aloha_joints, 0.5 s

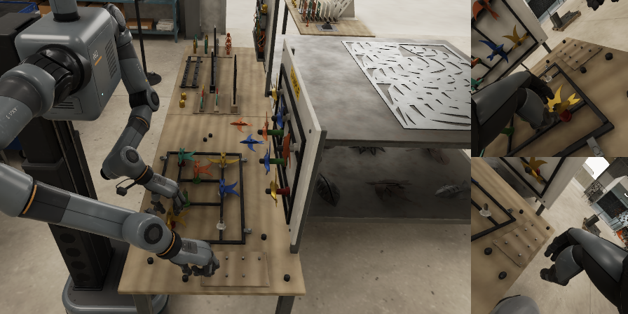R joints -31 90 -17 115 32 -13 47, 421 -442 131, 2 0 -100, 99 17 2, 26, tips 16 25 124, 25 68 125, 6 68 124, -13 40 66. L joints 22 -1 -92 87 -20 -91 96, 309 -186 77, 8 0 -100, -100 4 -8, 28, tips 17 -24 123, 26 -69 125, 6 -69 125, -13 -40 65. Torso joints 775. Base. Camera 485 -966 913, 3 79 -62, 100 -1 4
[0.393, -0.020, -1.604, 1.521, -0.350, -1.589, 1.681, 0.30, 0.017, -0.024, 0.123, 0.026, -0.069, 0.125, 0.006, -0.069, 0.125, -0.013, -0.040, 0.065, -0.533, 1.572, -0.292, 1.999, 0.560, -0.233, 0.821, 0.27, 0.016, 0.025, 0.124, 0.025, 0.068, 0.125, 0.006, 0.068, 0.124, -0.013, 0.040, 0.066, 0.775, 0.000, 0.000, 0.000]

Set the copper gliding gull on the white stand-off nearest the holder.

[0.351, 0.166, -1.474, 1.800, -0.367, -1.770, 1.676, 0.29, 0.017, -0.024, 0.123, 0.026, -0.070, 0.125, 0.006, -0.069, 0.125, -0.013, -0.040, 0.067, -0.534, 1.572, -0.290, 1.999, 0.560, -0.231, 0.822, 0.28, 0.016, 0.025, 0.124, 0.026, 0.067, 0.125, 0.006, 0.068, 0.124, -0.013, 0.040, 0.066, 0.775, 0.000, 0.000, 0.000]
